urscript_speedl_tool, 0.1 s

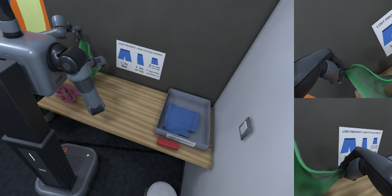R -277 713 1107, -10 75 65, 83 -30 47, 0, tips 15 41 124, 24 52 124, 6 52 126, -13 47 121. L -436 569 1172, 7 96 26, -30 26 -92, 0, tips 16 -37 124, 24 -52 125, 6 -52 125, -13 -48 121. Base. Camera 954, 9 69 72, 99 -14 0

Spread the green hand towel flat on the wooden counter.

speedl(in_tool([0.000, 0.045, -0.072, 0.14, -0.24, -0.35]), a=5) # right
rq_move(255) # right
set_thumb([0.000, 0.000, 0.000]) # right
set_index([0.000, 0.000, 0.000]) # right
set_middle([0.000, 0.000, 0.000]) # right
set_ring([0.000, 0.000, 0.000]) # right
speedl(in_tool([0.005, 0.011, -0.017, 0.00, 0.00, 0.00]), a=5) # left
rq_move(255) # left
set_thumb([0.000, 0.000, 0.000]) # left
set_index([0.000, 0.000, 0.000]) # left
set_middle([0.000, 0.000, 0.000]) # left
set_ring([0.000, 0.000, 0.000]) # left
set_base([0.000, 0.000, 0.00])
